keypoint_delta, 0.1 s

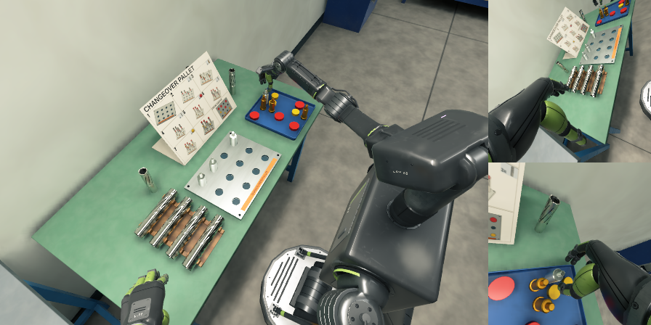R 103 862 1018, 1 100 0, -41 1 91, 47, tips 15 16 125, 24 77 126, 7 78 125, -10 41 66, -21 39 59. L -170 640 61, 0 100 1, 25 1 -97, 96, tips 15 12 123, 21 -106 124, 4 -106 125, -13 -107 122, -28 -104 102. Base. Camera 977, 0 83 56, 100 0 0

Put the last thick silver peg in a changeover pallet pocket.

R501502502501501497498500505t500499500i500500500m500500500r500500500l500500499 L500500500 B500500500
